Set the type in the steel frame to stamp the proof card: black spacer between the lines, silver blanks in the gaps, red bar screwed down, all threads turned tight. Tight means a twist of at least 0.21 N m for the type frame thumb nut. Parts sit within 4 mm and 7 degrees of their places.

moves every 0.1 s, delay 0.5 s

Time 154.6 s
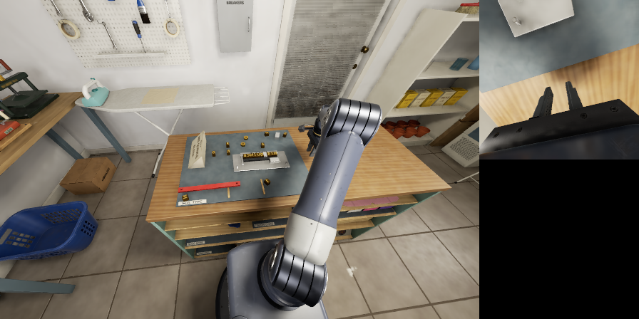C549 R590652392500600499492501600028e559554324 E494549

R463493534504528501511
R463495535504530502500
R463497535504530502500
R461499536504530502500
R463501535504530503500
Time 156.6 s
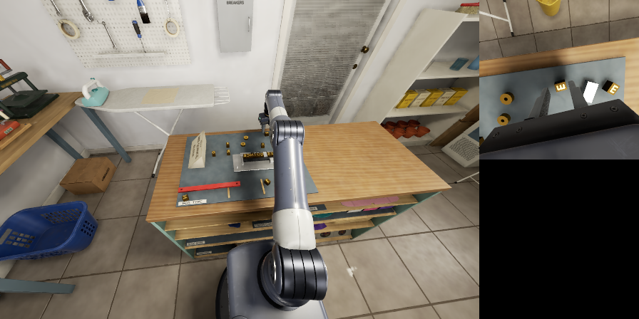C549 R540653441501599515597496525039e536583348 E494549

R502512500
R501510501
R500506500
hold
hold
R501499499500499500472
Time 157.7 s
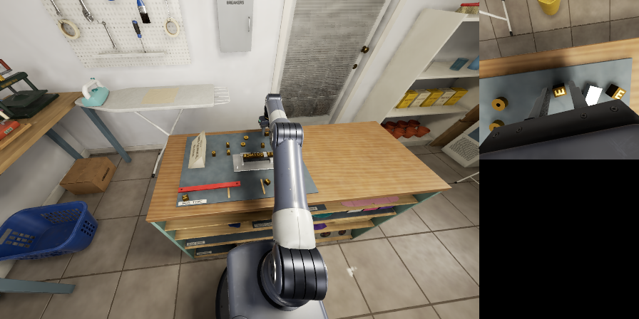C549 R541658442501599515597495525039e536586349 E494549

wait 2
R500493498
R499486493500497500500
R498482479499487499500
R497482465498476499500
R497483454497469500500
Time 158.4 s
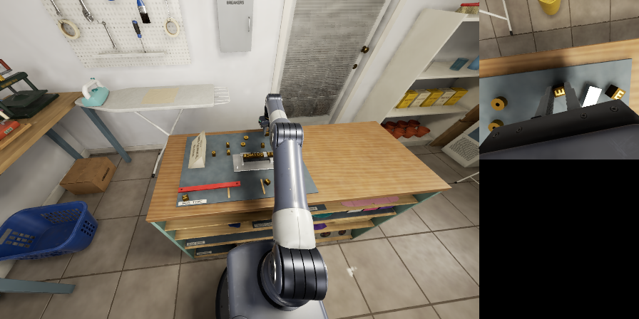C549 R541658442501599515596495526023e537586349 E494549

R496487448497465500500
R495489445497463500500
R495491445498463500500
R495494445499462501500
R495496444499462502500
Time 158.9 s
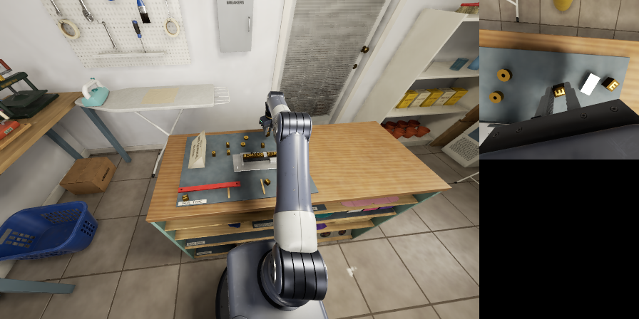C549 R540651431498599513587495549023e537573343 E494549

R496499449499465502500
R497501455500469502500
R498501466500477502500
R498502478500486502500
R499504491500493501500
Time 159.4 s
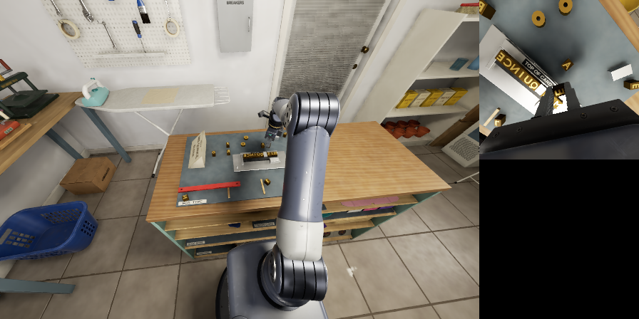C549 R537647402490599506534498594023e537550326 E494549

R500505497
hold
R500501499
hold
hold
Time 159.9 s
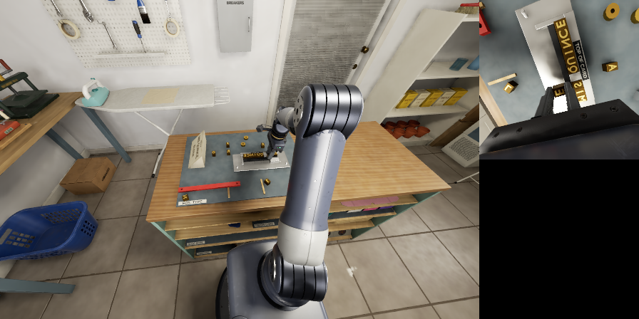C549 R535648384485599501492498600023e537541315 E494549

hold
R500504500500501500500
R500509500
R500512500
R501512501
R502510502
R502507502
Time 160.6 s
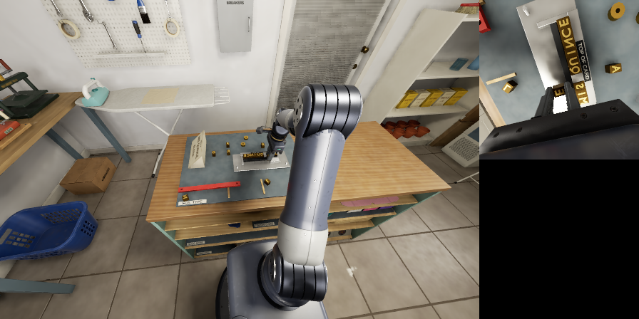C549 R535649384485599501491498600023e537541315 E494549

R501503502
R501501501500500500500
hold
R501500500
hold
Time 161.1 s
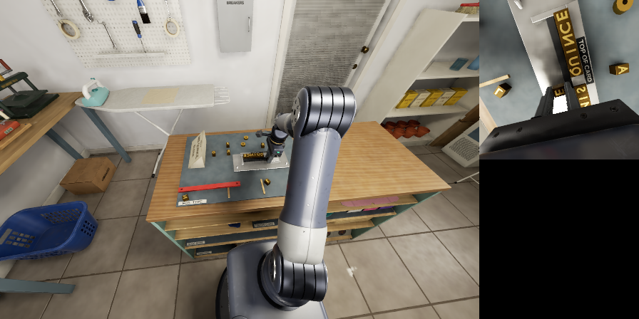C549 R535655385485599501492498600023e538544318 E494549

hold
R501500500500500500510
R501500500500500500505
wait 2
R501495499
R501489499
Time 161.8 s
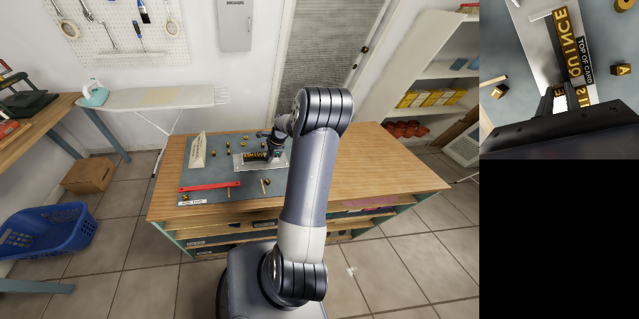C549 R535656385484599500492498600023e538544320 E494549

R501484496499508500500
R500484491497521499500
R499487485495534498500
R498494480493544498500
R498498478493548498510
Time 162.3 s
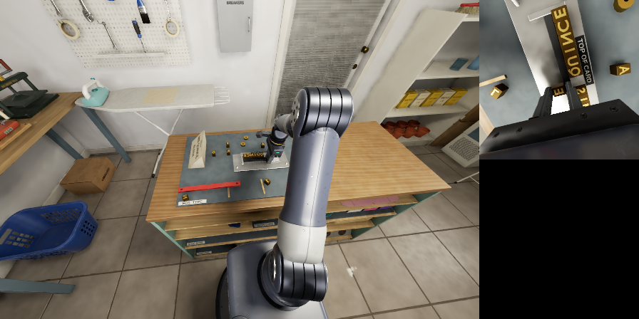C549 R535656385484599500492498600028e538544319 E494549

R498499478494550497500
R498499478495551497500
R498499478495550497500
R498500478495550497500
R498501478496551497500
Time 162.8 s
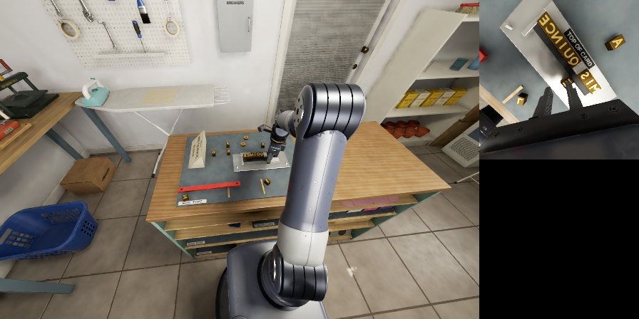C549 R535649380487599500537505593028e537539313 E494549

R498501479497550498500
R498501479497550498500
R498502480498548497500
R498502481499544497500
R499502484499537498500
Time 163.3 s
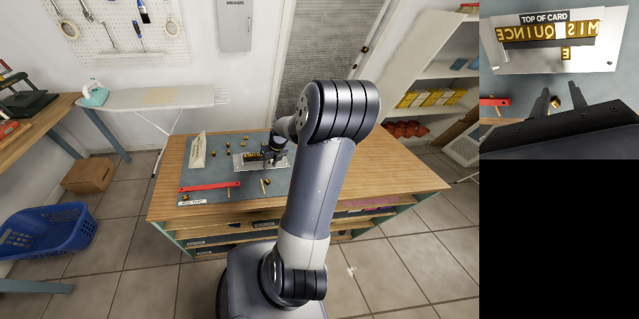C549 R534649368493600500597507523038e534535304 E494549

R500502489499525499500
R500504494500514499500
R500505497
R500505499500501500500
hold
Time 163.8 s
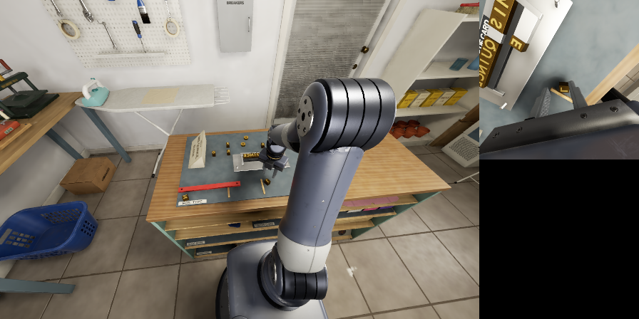C549 R532650357499600500579501438038e533531297 E494549

hold
hold
hold
hold
hold
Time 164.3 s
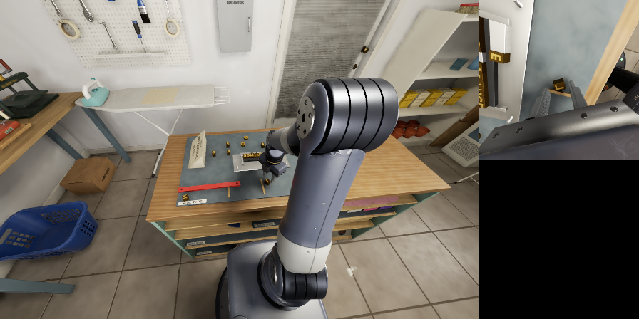C549 R532652354500600500561500421038e532531297 E494549

R500500501
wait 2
R501499499
R501500499
R500505499
R500510499
R500511499
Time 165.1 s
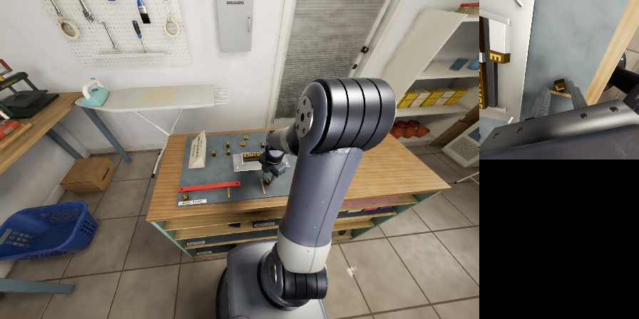C549 R532653354500600499561499421038e532532297 E494549

R500510499
R500507499
hold
hold
R500499500500501500473
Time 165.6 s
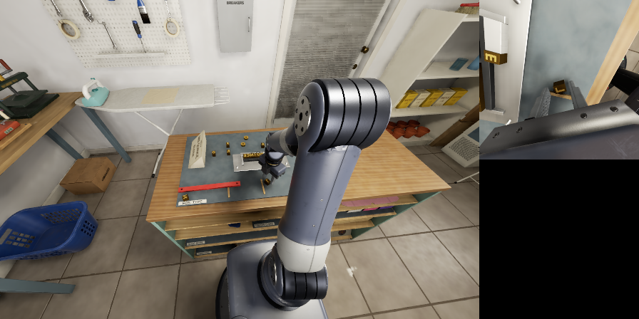C549 R532655354500600499561499421038e532532299 E494549

hold
hold
hold
hold
hold
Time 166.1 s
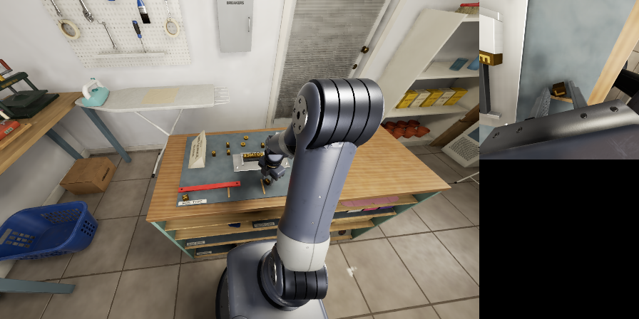C549 R532658354500600499561499421038e532533301 E494549

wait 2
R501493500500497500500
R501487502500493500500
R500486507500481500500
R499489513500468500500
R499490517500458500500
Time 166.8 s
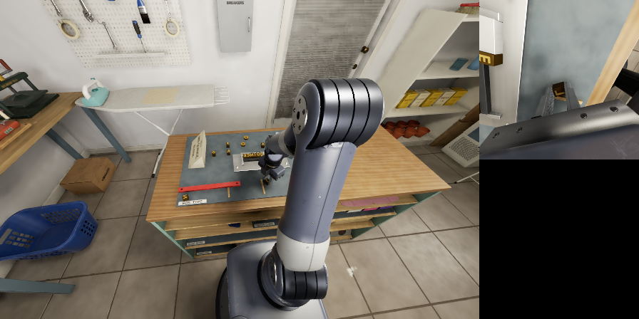C549 R532658354500600499560499420023e532533301 E494549

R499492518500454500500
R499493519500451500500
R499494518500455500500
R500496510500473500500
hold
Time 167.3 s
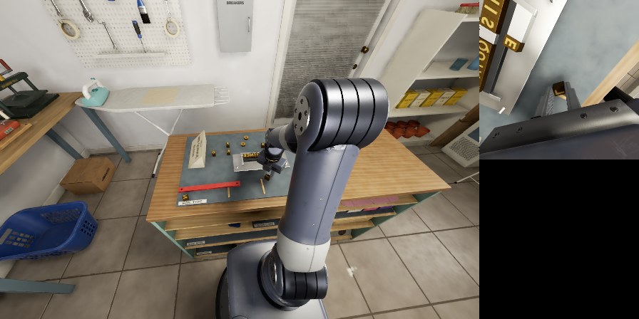C549 R531652358500600499584499446024e532532300 E494549

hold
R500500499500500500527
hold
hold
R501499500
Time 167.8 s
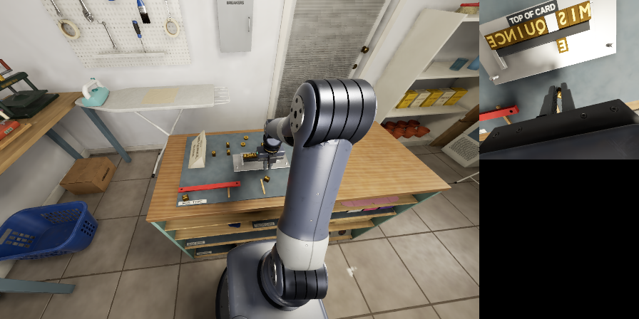C549 R531649366500600499599500512011e532534303 E494549

hold
hold
hold
hold
R500500497500505500500
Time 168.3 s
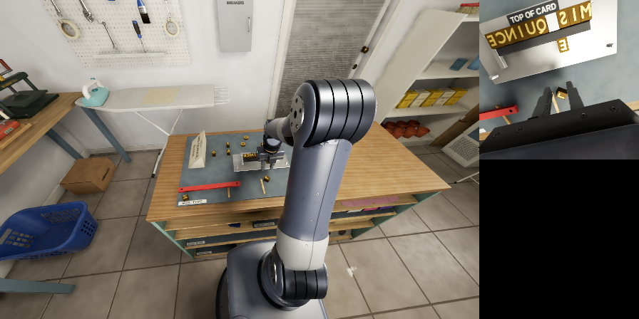C549 R531649366500600499599500512035e532534303 E494549

R501500494500512500500
R501500491500521500500
R501501488500529500500
R501502486500533500500
R501503487501532500500
R501503490500525500500
R501503494500515500500
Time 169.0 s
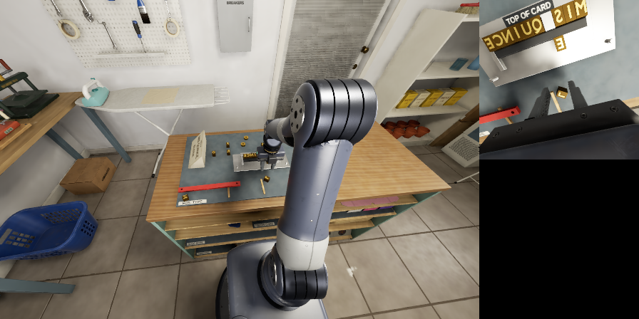C549 R531649365500600499600500504038e532534303 E494549

R501504497500507500500
R501505498
R500504499
hold
hold
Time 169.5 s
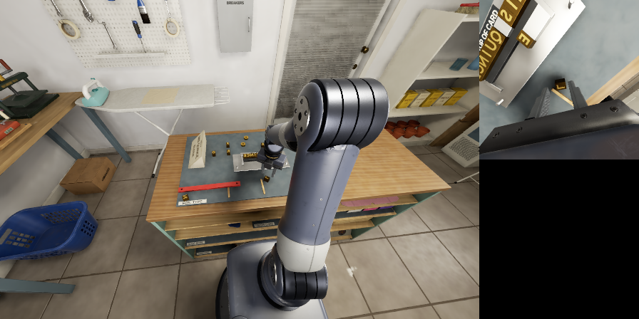C549 R531651359500600499587499452038e532532299 E494549

hold
R501504500
R500510500500501501500
R500512499
R500511499
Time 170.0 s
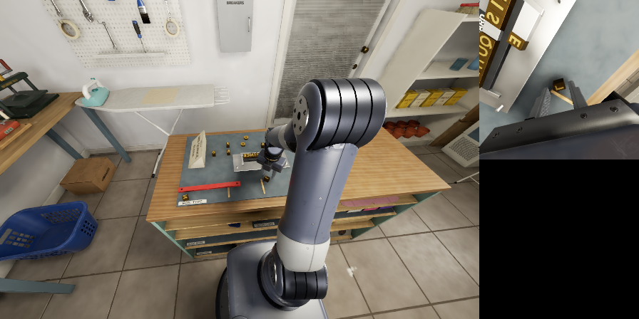C549 R531653358500600499584499446038e532533300 E494549

R500507499
hold
hold
R501499500501499500473
hold
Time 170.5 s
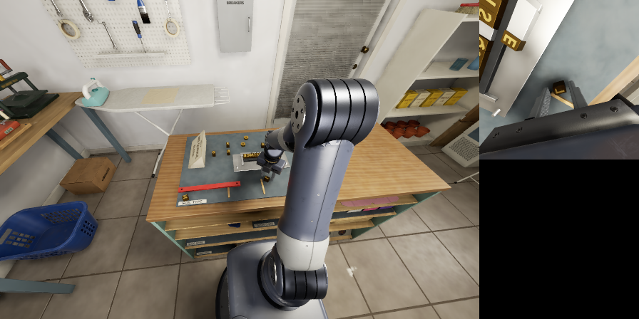C549 R531657358500600499584500445038e532534303 E494549

R501499500500500500500
hold
R500500499
hold
hold
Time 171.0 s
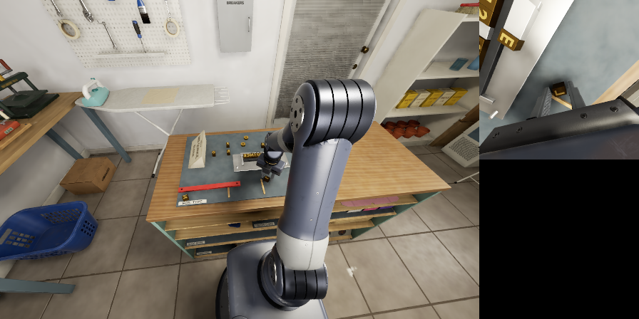C549 R531658358500600500584500446030e532534304 E494549

hold
R500493501500498500500
R500487502500493500500
R500485507500480500500
R500488512500467500500
R499490517500459500500
R499491519500453500500
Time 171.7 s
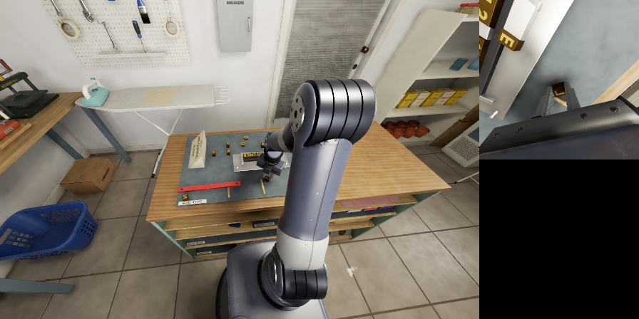C549 R531658358500600499584500446023e532534304 E494549

R499492519500451500500
R499493519500450500500
R499494518500451500500
R500494518501451500500
R500495519501450500500
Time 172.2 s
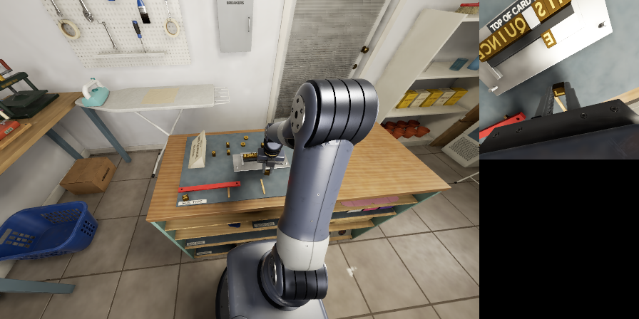C549 R531651364500600499600500496023e532534303 E494549

R499496519500451500500
R499498516500456500500
R500498514501461500500
R500498511501470500500
R500500507500481500500
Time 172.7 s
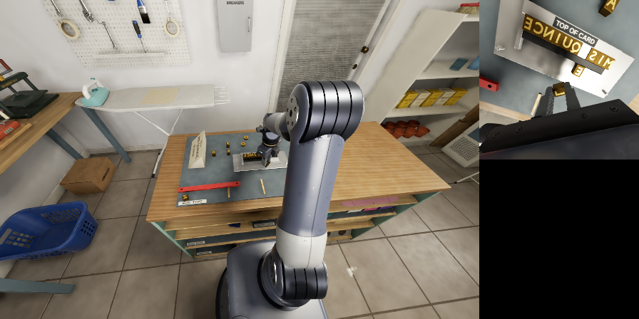C549 R531648375500600499562501578023e532537308 E494549

R500503503500491500500
R500505499
hold
R501500499
hold
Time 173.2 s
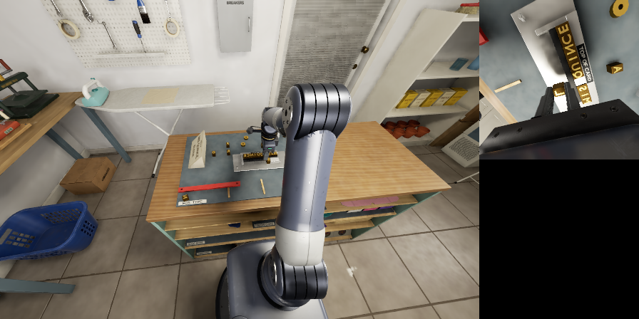C549 R530647383500600499497501600023e531540313 E494549

hold
hold
R501504500500499500500
R501510500
R501512500
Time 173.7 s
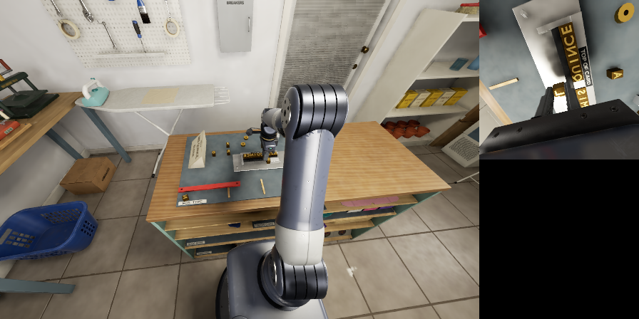C549 R530649383500600499492501600023e531541315 E494549

R501511501
R502510502
R501507502
R501503501
R500501500
hold
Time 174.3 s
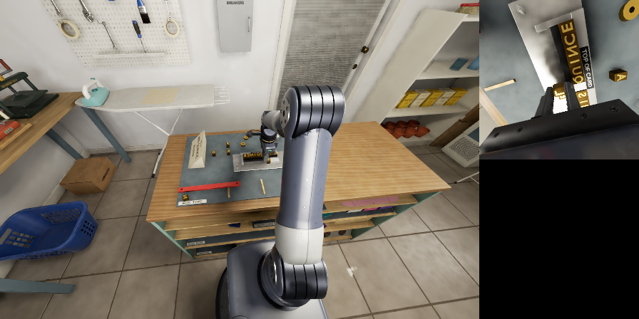C549 R530653384500600499491501600023e531542317 E494549

hold
hold
R501500500500500500510
R501500500500500500505
hold
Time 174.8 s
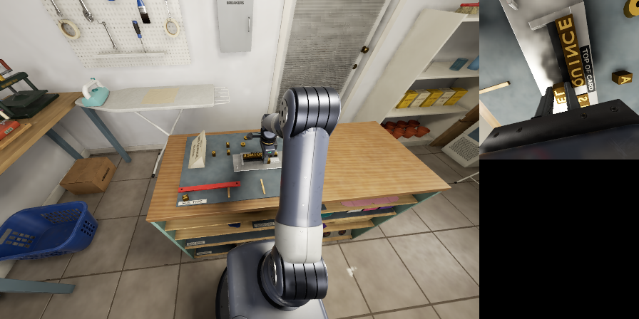C549 R531656385500600499491501600023e532544319 E494549

hold
R500496500
R500488499
R503484503501509500500
R509485511502524500500
R514489518502537500500
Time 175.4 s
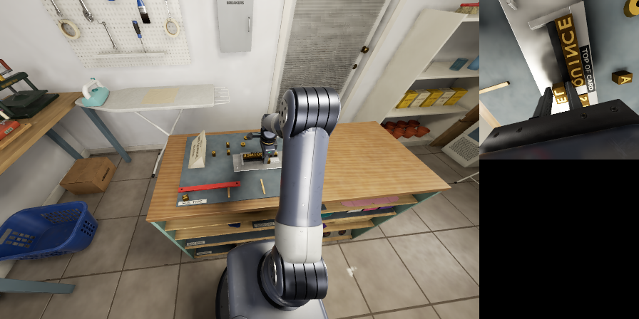C549 R531656385500600499491501600028e532544320 E494549

R517494522502545501500
R518497524502549501512
R518497524502551501500
R518497524503550501500
R518497523503550502500
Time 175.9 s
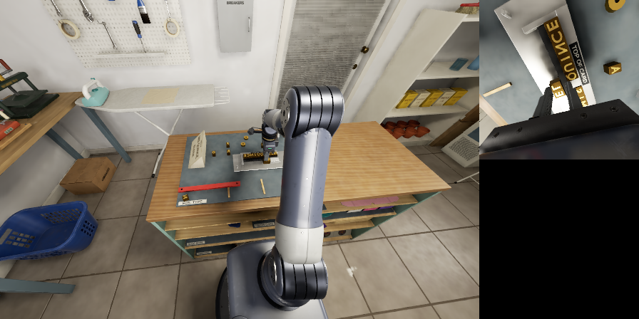C549 R532651387500600500508500600028e532543318 E494549

R518498524503551502500
R519498524503551503500
R518498524503550503500
R518499524504551503500
R518500523504550504500
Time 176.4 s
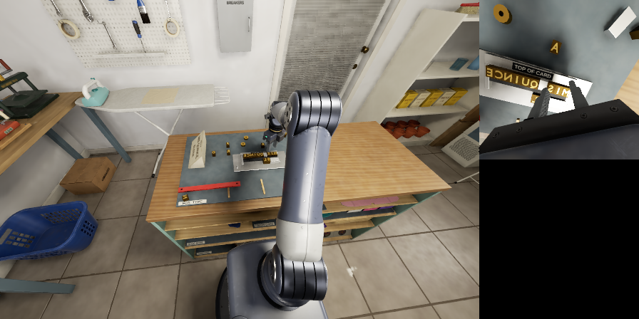C549 R542649400501600504583497556040e536548324 E494549

R518500523504550504500
R518501523503549505500
R518502524504550505500
R518503524504550505500
R518503524504550506500
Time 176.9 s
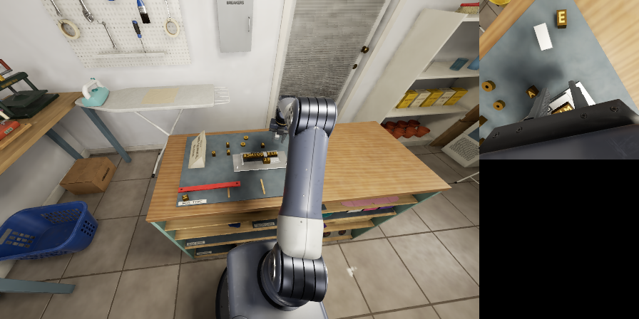C549 R552648414502600508593501464040e541556332 E494549

R517503522504547506500
R515503521504545506500
R512503517504536505500
R509503512503525504500
R505503506501514502500
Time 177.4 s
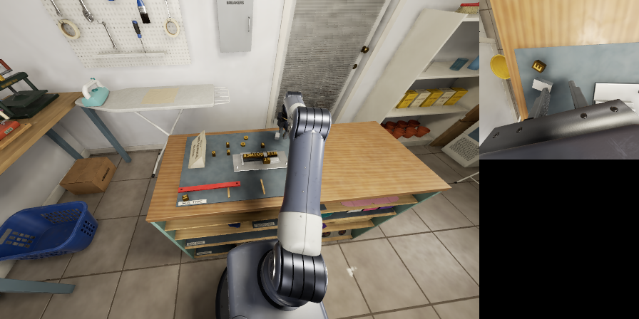C549 R562650427503599512525511404040e546568340 E494549

R502505502501506501500
R500504500
R500501499
hold
hold
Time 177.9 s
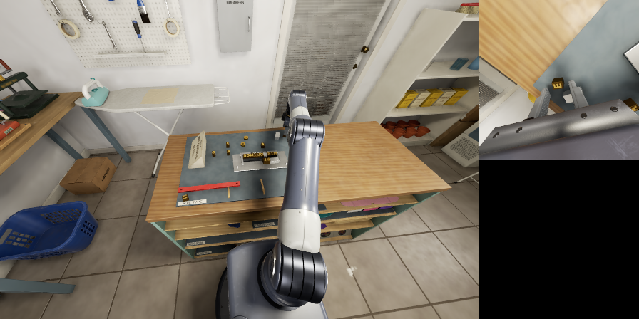C549 R569652437503599516455515412040e550581346 E494549

hold
hold
R500499498
hold
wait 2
R499504499499499500500
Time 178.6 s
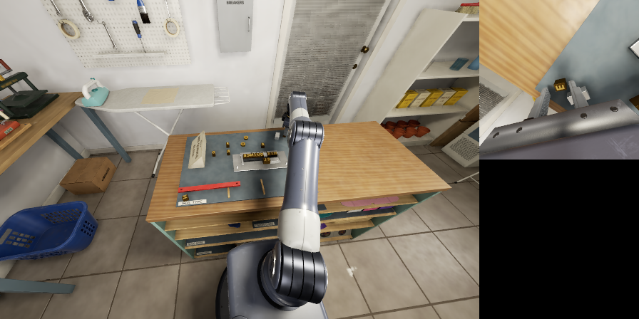C549 R570653438503599516450516415040e550583346 E494549

R498509499
R499511500
R500509500
hold
R500502499
hold
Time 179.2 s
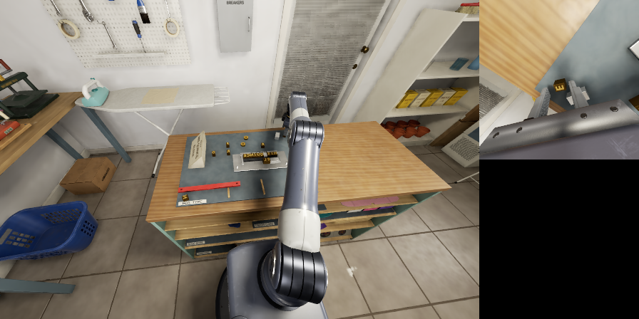C549 R569654438503599516450515414040e550583347 E494549

R500499499500500499471
hold
R500499499500500500500
hold
hold
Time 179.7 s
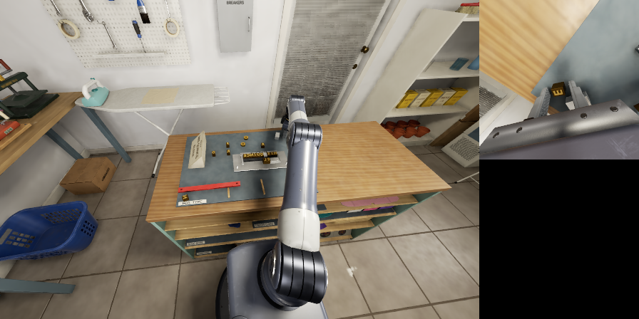C549 R569658438503599515451515414040e550585347 E494549

hold
hold
hold
R500494499500499500500
R499487497500496499500
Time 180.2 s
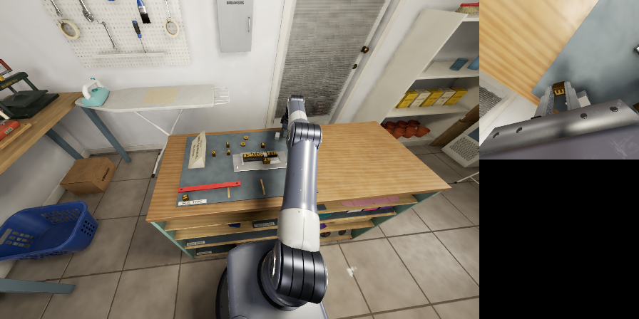C549 R569658438504599515451515414024e550585347 E494549

R493484490499482497500
R486486482497467495500
R482489476496458494500
R481491474495453494500
R480492474494451494500
R480493473494450494500
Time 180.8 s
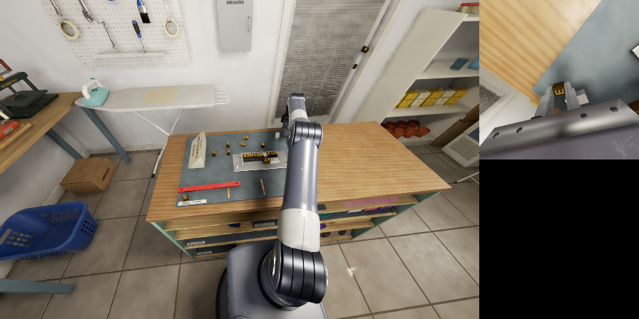C549 R569655437504599515456515411023e550584347 E494549

R480494474495451495500
R480493473494450496500
R480493473494450497500
R480494473494450497500
R480495474494450497500
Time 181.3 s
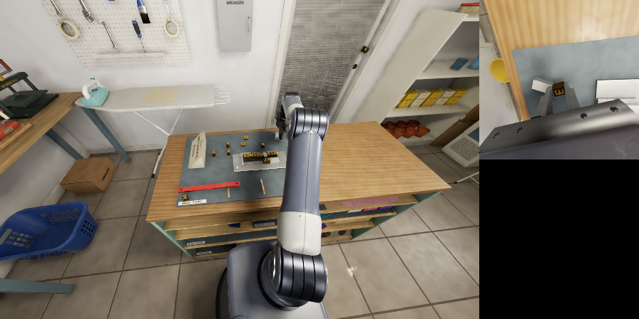C549 R559650425504599510537507407023e544568340 E494549

R481496474494450498500
R480497473494449499500
R480498473494451500500
R481498474494451500500
R481498474494450501500
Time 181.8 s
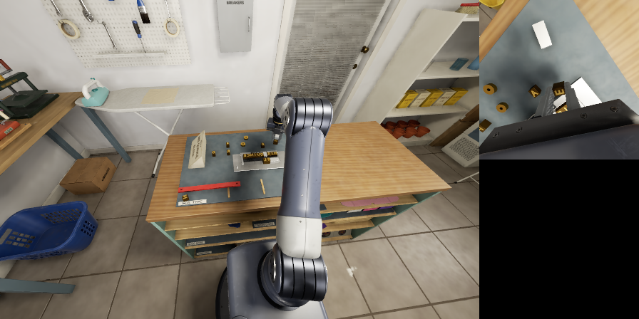C549 R548647411505600504597496475023e539556332 E494549

R480499474494450502500
R480500474494451502500
R482500476494455502500
R484500478495459502500
R489501484496470502500
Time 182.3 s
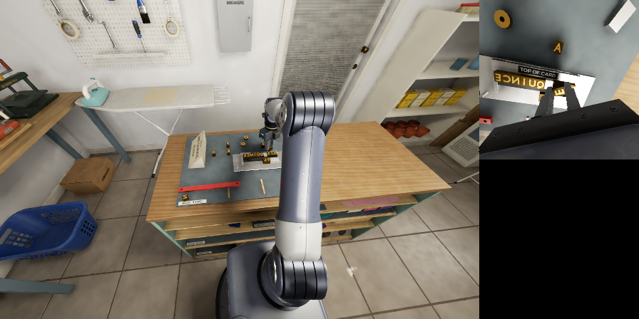C549 R537646397506600497577497564023e533548324 E494549

R494502489497481502500
R497504495499491501500
R499505498
hold
hold
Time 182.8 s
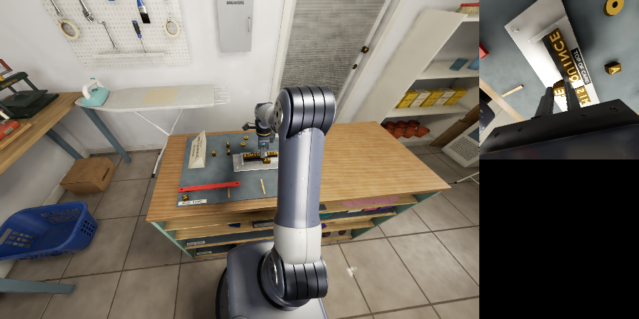C549 R527647385506599492504508600023e529543318 E494549

hold
hold
hold
R502499500
hold
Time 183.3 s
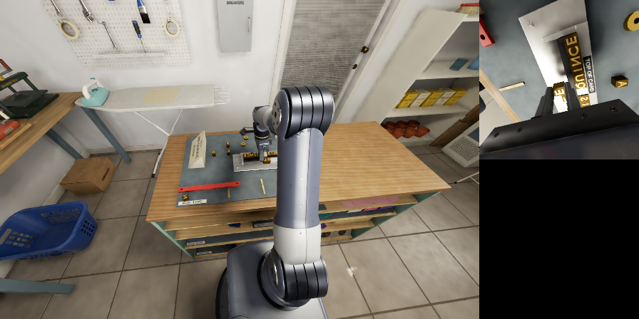C549 R525649383506599491492510599023e528543318 E494549

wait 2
R501504499
R502509500
R502511501501500500500
R502511501
R501509501
